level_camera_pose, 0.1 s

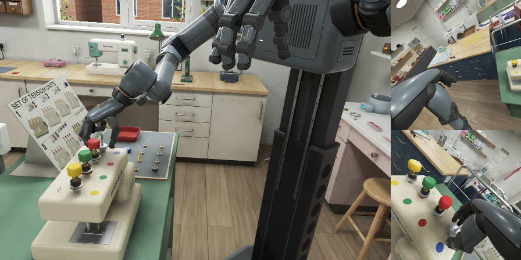R -242 386 753, -3 100 -1, -96 -3 -29, 36, tips 16 20 124, 26 73 125, 6 73 125, -13 40 64. L 83 56 393, 0 100 0, 78 0 62, 96, tips 17 13 122, 29 -106 123, 6 -107 125, -18 -107 121. Camera 597, 2 40 92, 100 -6 0
R440597438497600499404497471036t500500500i500500500m500500500r500500500 L521514348500600500578500562096t500500500i500500500m500500500r500500500

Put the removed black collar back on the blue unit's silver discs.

R440596438497600499404496471037i500499500r500500502
